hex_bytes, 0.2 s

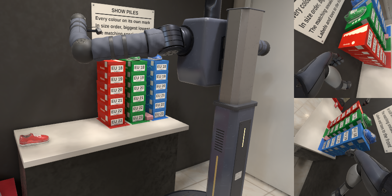R 302 185 1618, -3 93 37, -98 5 -20, 96, tips 15 -25 116, 21 118 116, 4 120 117, -12 120 113, -28 115 94. L -330 104 1313, -16 98 11, -20 7 -98, 68, tips 15 -5 124, 21 -88 126, 4 -88 125, -13 -89 122, -28 -90 109. Base. Camera 508, 1 23 97, 100 -4 0

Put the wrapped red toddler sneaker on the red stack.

80080080080080080000D8008008008008008008008008008008008008008008006FF9C195F7C27BC711493800800800800800800800800800800800800800800800800800800
